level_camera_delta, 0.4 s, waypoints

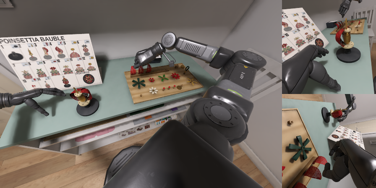R 16 378 501, -30 85 44, -84 -1 -54, 13, tips 17 27 107, 18 66 108, 7 44 74, -9 40 65, -21 39 59. L -415 448 249, 53 85 -1, -46 29 -84, 96, tips 15 12 123, 21 -106 124, 4 -106 125, -13 -107 122, -28 -104 102. Base. Head -43 49. Camera 1309, 5 80 60, 100 -7 0

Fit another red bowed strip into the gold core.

R568525556518529506501t500500500i500500500m500500499r500500499l499500500 L500500500 B500500500
